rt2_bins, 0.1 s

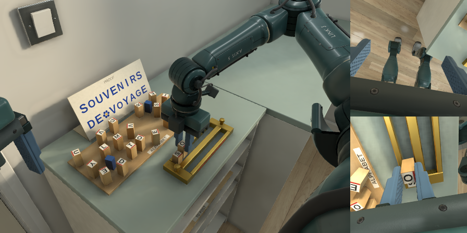R 371 -275 62, -1 0 -100, -97 26 1, 19. L 471 94 283, 0 0 -100, 0 -100 0, 110. Base. Camera 226 162 558, 27 -70 -66, -92 -39 3

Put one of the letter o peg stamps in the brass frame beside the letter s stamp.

0 128 129 124 128 128 128 220 128 128 128 128 128 128 0 128 128 128
